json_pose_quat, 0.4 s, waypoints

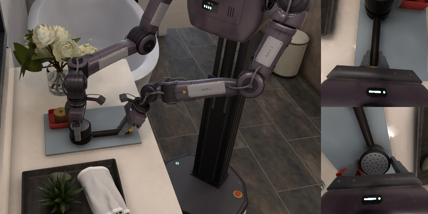R 522 -321 61, 0 0 -100, 82 57 0, 94. L 409 -214 26, 40 -38 -84, -68 -73 0, 24. Base. Camera 1317 484 1057, -68 -39 -62, -54 84 6
{"right": {"position": [0.522, -0.321, 0.061], "rotation": [0.001, -0.465, -0.885, -0.001], "gripper": 0.094}, "left": {"position": [0.409, -0.214, 0.026], "rotation": [0.106, 0.892, -0.350, 0.265], "gripper": 0.024}, "base": [0.000, 0.000, 0.000]}

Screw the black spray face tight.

{"right": {"position": [0.523, -0.321, 0.061], "rotation": [0.001, -0.467, -0.884, -0.001], "gripper": 0.071}, "left": {"rotation": [0.106, 0.893, -0.349, 0.265], "gripper": 0.013}}
